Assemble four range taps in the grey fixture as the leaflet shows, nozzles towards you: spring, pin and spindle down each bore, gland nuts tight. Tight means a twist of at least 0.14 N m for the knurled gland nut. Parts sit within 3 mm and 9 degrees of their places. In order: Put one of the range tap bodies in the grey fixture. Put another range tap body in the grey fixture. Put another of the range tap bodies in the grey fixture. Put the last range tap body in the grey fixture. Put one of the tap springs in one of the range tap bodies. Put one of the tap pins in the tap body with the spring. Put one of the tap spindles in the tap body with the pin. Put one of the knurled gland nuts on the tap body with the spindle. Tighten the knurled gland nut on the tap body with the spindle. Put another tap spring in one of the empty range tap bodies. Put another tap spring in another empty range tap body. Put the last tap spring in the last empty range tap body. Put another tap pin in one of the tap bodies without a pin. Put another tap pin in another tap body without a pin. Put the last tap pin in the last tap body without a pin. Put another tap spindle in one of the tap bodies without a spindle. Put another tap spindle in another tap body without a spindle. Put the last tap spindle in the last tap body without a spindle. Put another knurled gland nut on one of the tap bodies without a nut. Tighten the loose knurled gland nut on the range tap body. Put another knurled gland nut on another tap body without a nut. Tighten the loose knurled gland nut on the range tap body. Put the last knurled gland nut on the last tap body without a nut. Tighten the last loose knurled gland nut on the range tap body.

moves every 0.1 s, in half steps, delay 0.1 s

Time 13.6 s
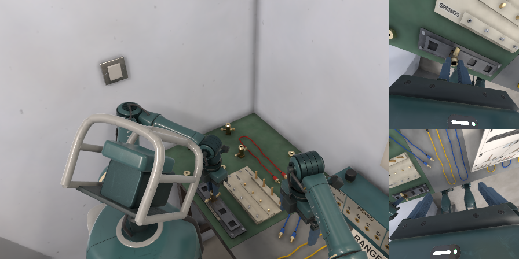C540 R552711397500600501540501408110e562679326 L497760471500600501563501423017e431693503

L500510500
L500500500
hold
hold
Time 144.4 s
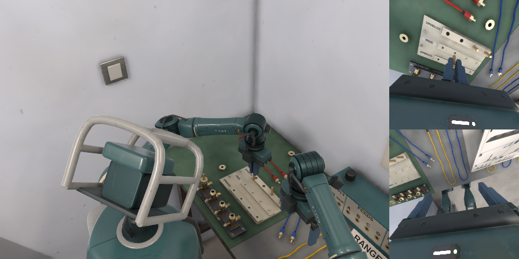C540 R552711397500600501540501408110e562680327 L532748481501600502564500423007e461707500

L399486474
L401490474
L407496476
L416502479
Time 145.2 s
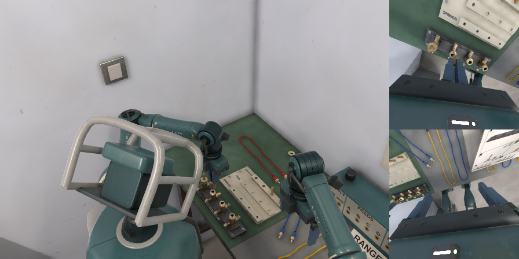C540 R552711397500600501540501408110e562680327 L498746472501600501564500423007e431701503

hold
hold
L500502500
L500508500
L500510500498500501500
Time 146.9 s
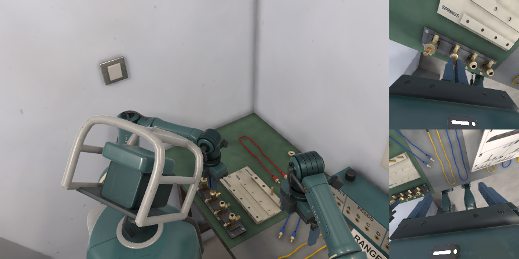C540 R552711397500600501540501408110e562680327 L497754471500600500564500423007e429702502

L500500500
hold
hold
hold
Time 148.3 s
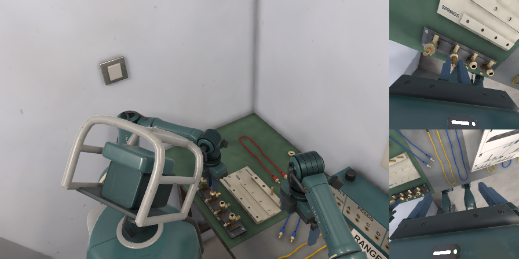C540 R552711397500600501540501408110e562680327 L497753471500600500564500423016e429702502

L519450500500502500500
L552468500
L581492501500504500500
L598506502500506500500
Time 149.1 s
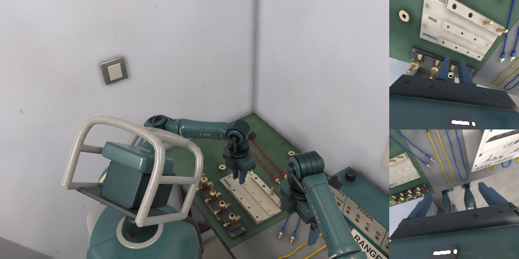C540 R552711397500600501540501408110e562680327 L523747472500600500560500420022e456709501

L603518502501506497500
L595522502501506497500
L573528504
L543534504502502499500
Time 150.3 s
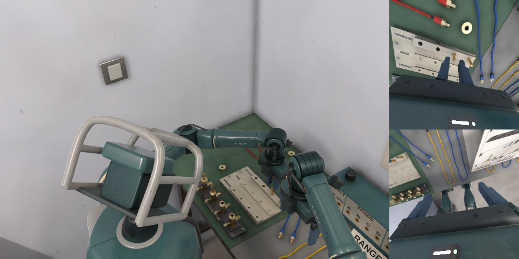C540 R552711397500600501540501408110e562680327 L550759473501600501556500417022e478713491

L500522500
L500514500
hold
hold
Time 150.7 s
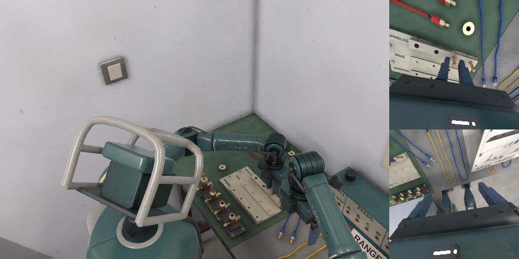C540 R552711397500600501540501408110e562680327 L550764473501600501556500417022e478715491

L500500500500500500478
hold
hold
hold
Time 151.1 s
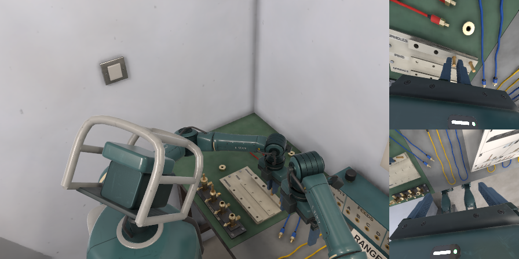C540 R552711397500600501540501408110e562680327 L550764473501600501556500417009e478715491

hold
hold
L500496500
L500482500
L500466500
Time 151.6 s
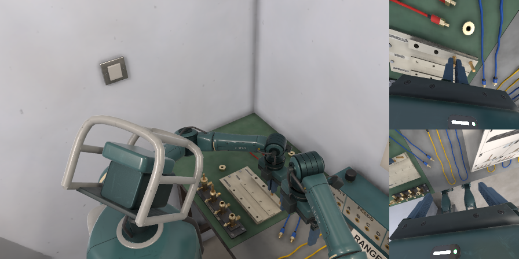C540 R552711397500600501540501408110e562680327 L550763473501600501556500417006e478715491

L500458500
L497458499
L484454493
L465454486
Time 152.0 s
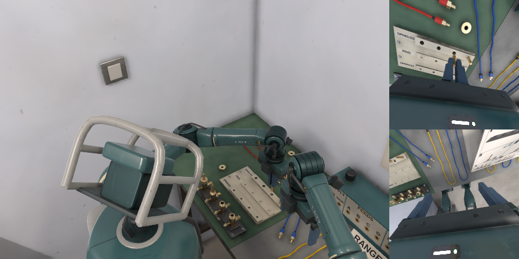C540 R552711397500600501540501408110e562680327 L550755473501600501556500417006e478712491

L438458480
L416468475e440480533
L404476471e430476535
L403480466e431480529
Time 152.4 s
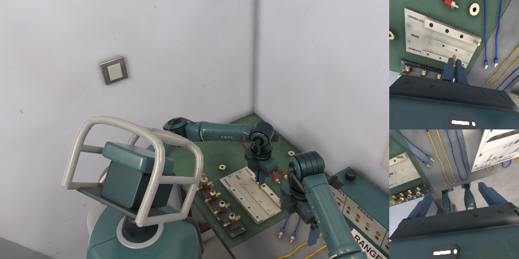C540 R552711397500600501540501408110e562680327 L536747469501600501556500417006e470709496

L402486465e434490523
L402492464e436490519
L407496469
L418502474
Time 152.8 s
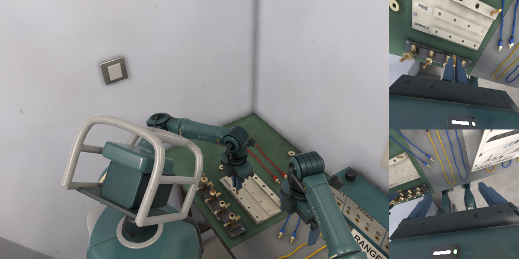C540 R552711397500600501540501408110e562680327 L515744461501600501556500417006e456705501

L441512481
L466522488
L487516494
hold
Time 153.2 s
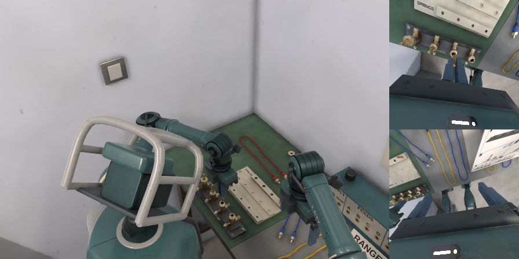C540 R552711397500600501540501408110e562680327 L505747458501600501556500417006e447705503

hold
hold
L500504500
L498508501
L498510501498500501500
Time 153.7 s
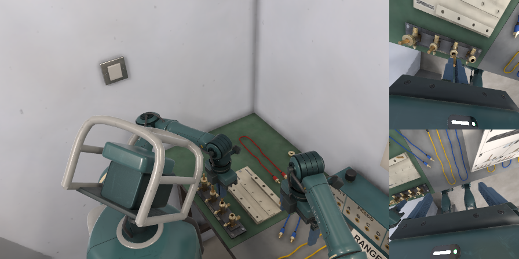C540 R552711397500600501540501408110e562680327 L505747458501600501556500417006e446705503

L500510500
L500510500
L500512500
L500512500
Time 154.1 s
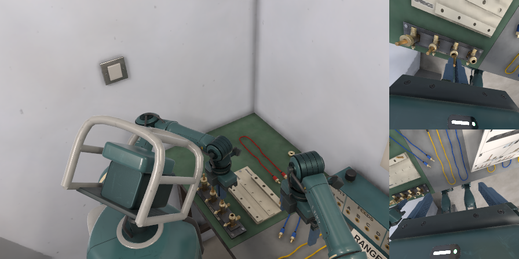C540 R552711397500600501540501408110e562680327 L504749458500600500556500417006e446705503

L500510500
L500510500
L500510500
L500510500
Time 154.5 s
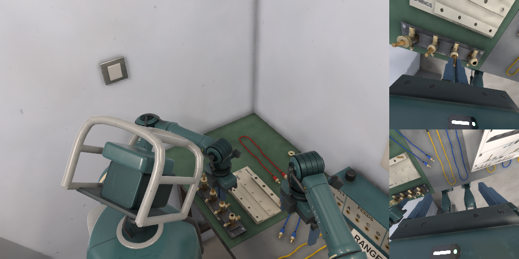C540 R552711397500600501540501408110e562680327 L504752458500600500556500417006e445706503

L500510500
L500512500
L500512500
L500510500
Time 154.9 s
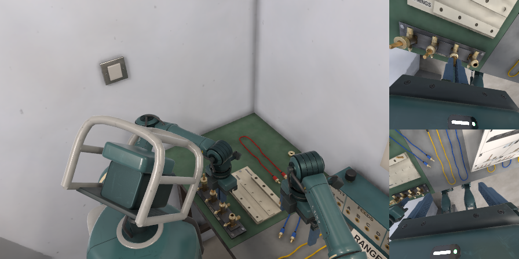C540 R552711397500600501540501408110e562680327 L505754458500600500556500417006e445707502

L500500500
hold
hold
hold
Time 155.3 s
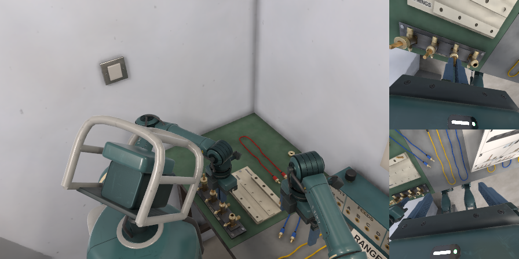C540 R552711397500600501540501408110e562680327 L505754458500600500556500417006e445707502

hold
hold
L500500500500500500515
L500500500500500500510
hold
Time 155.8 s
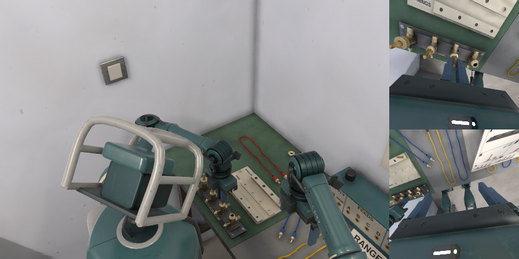C540 R552711397500600501540501408110e562680327 L505754458500600500556500417014e445707502

hold
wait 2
L498484501500500500506
L498458501
L518452503
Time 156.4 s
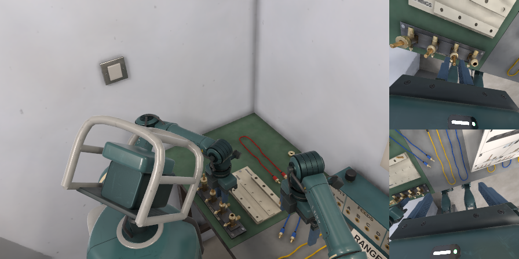C540 R552711397500600501540501408110e562680327 L504751458500600500556500417022e445707502

L550468504500502500500
L578490508500504500500
L595506509500506500500
L602512509502506499500
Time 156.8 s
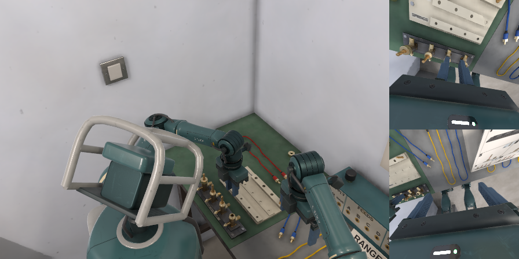C540 R552711397500600501540501408110e562680327 L516746459500600500555500416022e454706502

L605516510502506499500
L605514510501506497500
L605514510501508497500
L600516508
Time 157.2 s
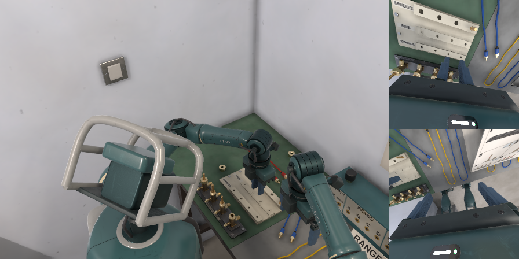C540 R552711397500600501540501408110e562680327 L538749461500600500551500414022e471709496

L592522508502504499500
L573528506502504499500
L543532504
L518528503
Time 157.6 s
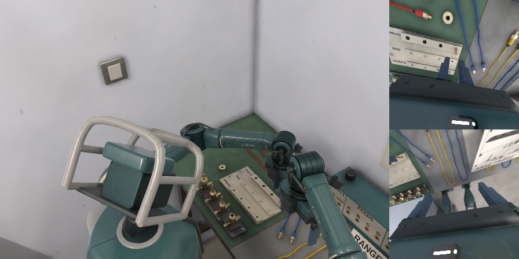C540 R552711397500600501540501408110e562680327 L555753463500600500548500412022e485709488

L504516502
hold
hold
hold
L500514500
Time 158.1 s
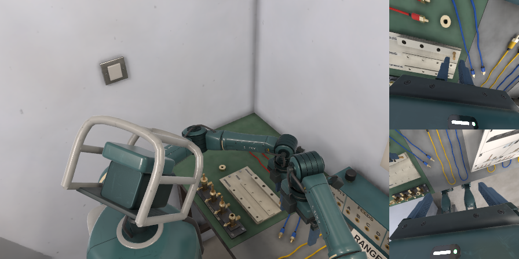C540 R552711397500600501540501408110e562680327 L556756463501600501548500412022e486710487

L500526500
L500532500
L500528500
L500524500
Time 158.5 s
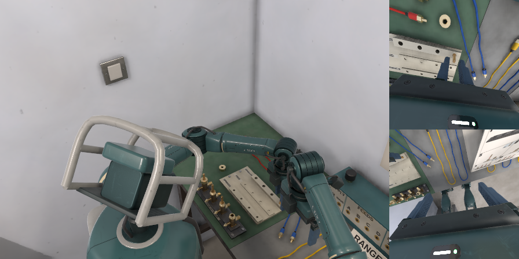C540 R552711397500600501540501408110e562680327 L556760463501600501548500412022e485712487

L500516500
hold
hold
L500500500499500498478
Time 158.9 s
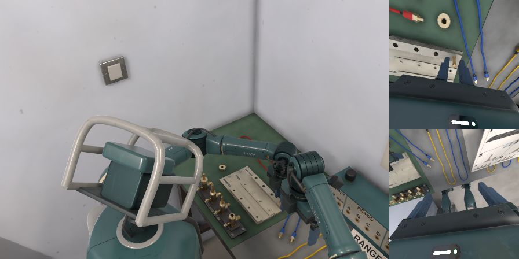C540 R552711397500600501540501408110e562680327 L556764463501600501548500412022e485714487

hold
hold
hold
hold
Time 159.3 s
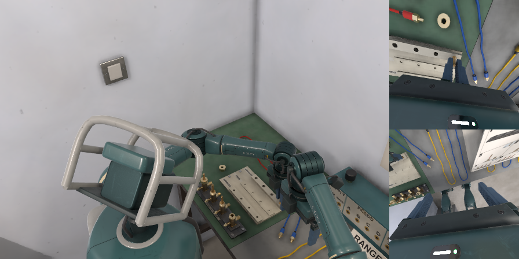C540 R552711397500600501540501408110e562680327 L556764463501600500548500412007e485714487

hold
L500496500
L500482500
L500466500
L500458500
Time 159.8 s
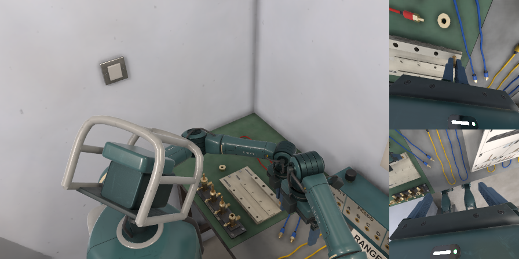C540 R552711397500600501540501408110e562680327 L556763463501600500548500412006e485713487

L497458499
L485456495
L468454487
L442460475
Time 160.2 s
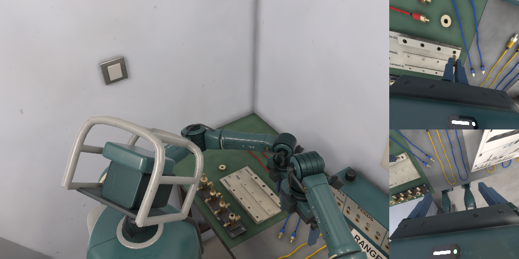C540 R552711397500600501540501408110e562680327 L555754463501600500548500412006e485709488

L420466467
L407474461e450478534
L406482460499500503500e453476530
L405486458
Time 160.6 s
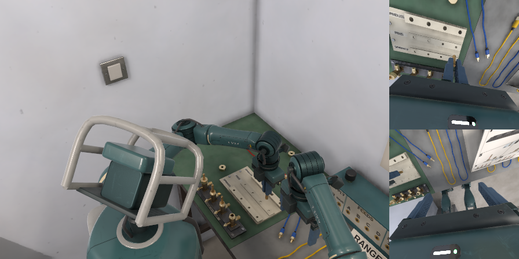C540 R552711397500600501540501408110e562680327 L540746456502600501548500412006e476707494

L405490458
L410496462
L418502467
L443512477
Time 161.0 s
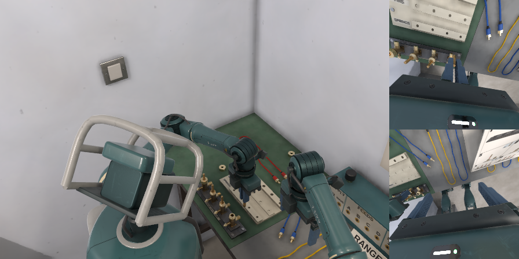C540 R552711397500600501540501408110e562680327 L520744448502600501548500412006e467705498

L467520485
L487518494
L496508498
hold
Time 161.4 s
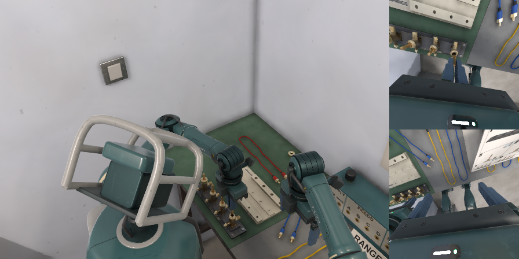C540 R552711397500600501540501408110e562680327 L512747444501600501548500412006e463706499

hold
L500502500
L500506500
L500510500
L500512500
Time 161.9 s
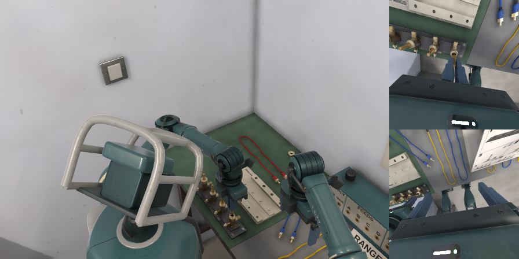C540 R552711397500600501540501408110e562680327 L512748444501600500548500412006e463707499

L500512500
L500510500
L501510502
L501510502
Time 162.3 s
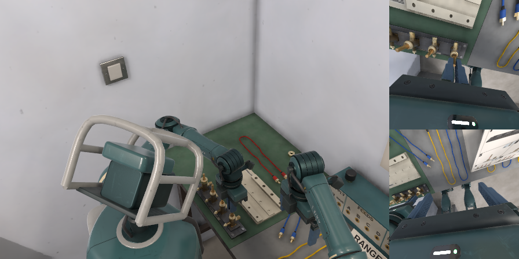C540 R552711397500600501540501408110e562680327 L512750444501600500548500412006e463708499

L500510500
L500510500
L500510500
L500512500
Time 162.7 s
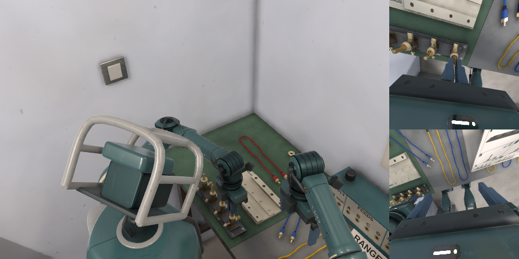C540 R552711397500600501540501408110e562680327 L512753444501600500548500412006e462708499

L500512500
L500510500
L500500500
hold
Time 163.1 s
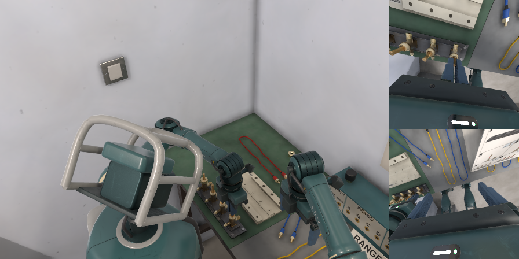C540 R552711397500600501540501408110e562680327 L512754444501600501548500412006e462709499

hold
hold
hold
hold
L500500500498500501514
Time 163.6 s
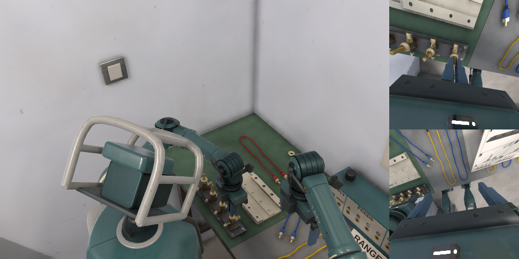C540 R552711397500600501540501408110e562680327 L512754444501600500548500412006e462709499

L500500500498500501510
hold
hold
hold
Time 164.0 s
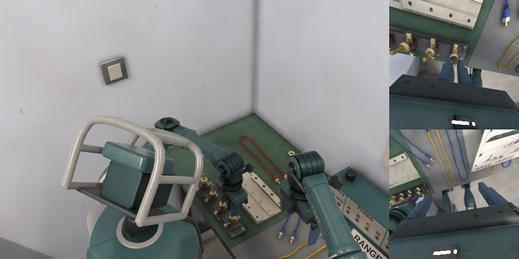C540 R552711397500600501540501408110e562680327 L512754444500600500548500412016e462709499

hold
L500494500500500500528
L498468501
L500448507500496500500
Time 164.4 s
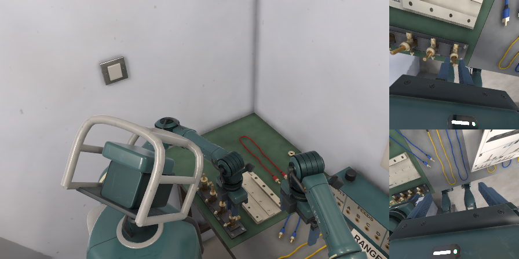C540 R552711397500600501540501408110e562680327 L512753444500600500548500412026e462709499

L497458533500482500500
L496482561500466500500
L495504583500452500500
L497516589501440502500
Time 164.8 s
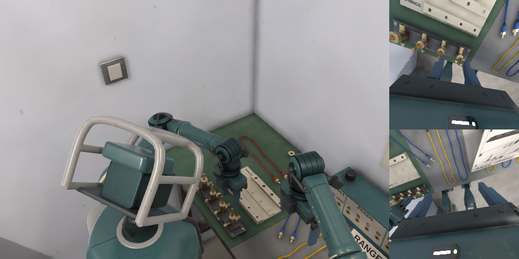C540 R552711397500600501540501408110e562680327 L511746453501600500562499421044e457705501

L497522589501434502500
L495522583500434500500
L495522579502434499500
L497520578502434499500
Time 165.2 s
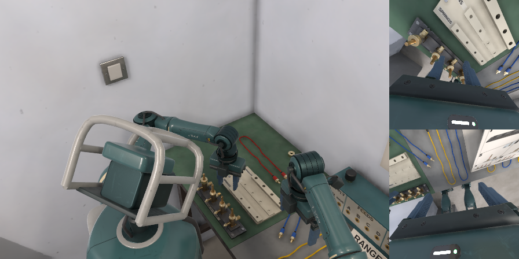C540 R552711397500600501540501408110e562680327 L510750471500600500591500458044e444704503

L496520576500434500500
L496520576500434500500
L496520576502434499500
L495520579503434501500
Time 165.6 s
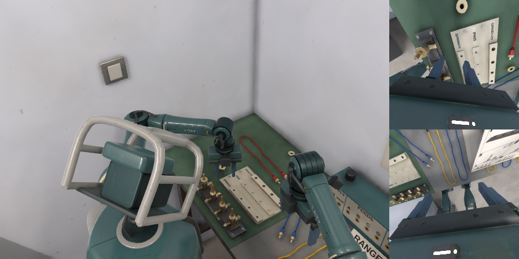C540 R552711397500600501540501408110e562680327 L509754487500600500600500506044e437703503

L495524583501434502500
L495528586500436500500
L496534585502444499500
L496538573502454499500
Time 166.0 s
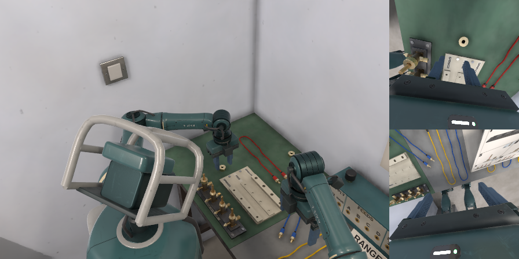C540 R552711397500600501540501408110e562680327 L508760504499600500586501551044e434703503

L500538545500470500500
L500536519500486500500
L500522504
hold
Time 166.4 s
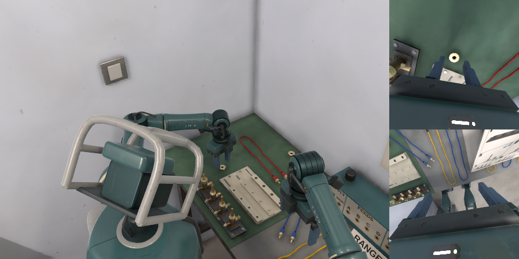C540 R552711397500600501540501408110e562680327 L508767513499600500575501566044e434704503

hold
hold
L498510501
L498520501
L498526501
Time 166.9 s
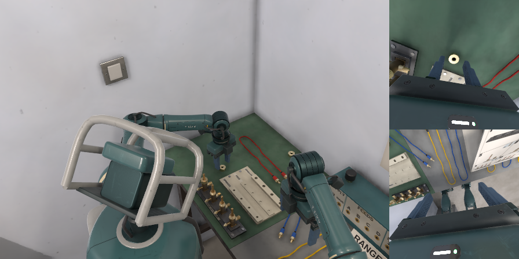C540 R552711397500600501540501408110e562680327 L508769513499600500575500566044e434705503

L500522500
L500516500
L500510500
L500506500
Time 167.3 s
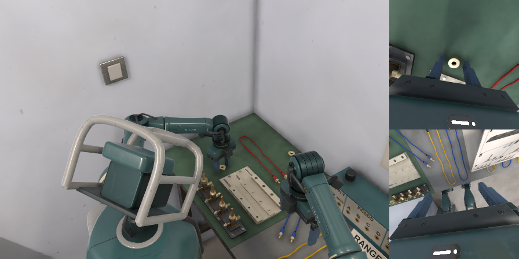C540 R552711397500600501540501408110e562680327 L508773513499600500575500566044e434706502

L500502500500498500500
hold
L500500500500500500470
hold
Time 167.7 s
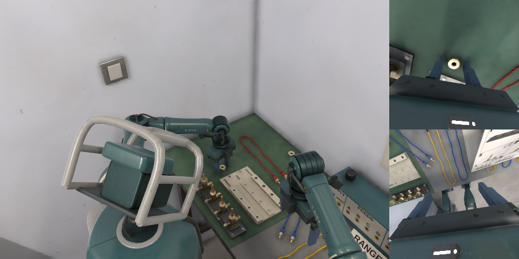C540 R552711397500600501540501408110e562680327 L508774513499600500575500566044e435706502

hold
hold
hold
hold
